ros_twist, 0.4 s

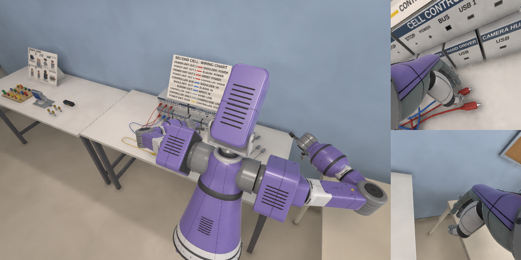R 467 -307 192, 7 6 -100, 78 -62 2, 25, tips 15 27 124, 24 67 125, 7 66 125, -10 41 66. L 516 348 30, 5 -10 -99, -95 -32 -2, 22, tips 15 -28 125, 23 -65 126, 7 -65 125, -10 -40 66. Base. Camera -441 -140 1113, 64 34 -69, 44 -90 -3

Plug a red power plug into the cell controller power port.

right_twist: {linear: {x: 0.000, y: 0.000, z: 0.000}, angular: {x: 0.00, y: 0.00, z: 0.00}}
right_gripper: {position: 0.026}
right_thumb: {thumb_x: 0.000, thumb_y: 0.000, thumb_z: 0.000}
right_index: {index_x: 0.000, index_y: 0.000, index_z: 0.000}
right_middle: {middle_x: 0.000, middle_y: 0.000, middle_z: 0.000}
right_ring: {ring_x: 0.000, ring_y: 0.000, ring_z: 0.000}
left_twist: {linear: {x: 0.003, y: -0.011, z: -0.025}, angular: {x: 0.00, y: 0.00, z: 0.00}}
left_gripper: {position: 0.022}
left_thumb: {thumb_x: 0.000, thumb_y: 0.000, thumb_z: 0.000}
left_index: {index_x: 0.000, index_y: 0.000, index_z: 0.000}
left_middle: {middle_x: 0.000, middle_y: 0.000, middle_z: 0.000}
left_ring: {ring_x: 0.000, ring_y: 0.000, ring_z: 0.000}
cmd_vel: {linear: {x: 0.000, y: 0.000}, angular: {z: 0.000}}
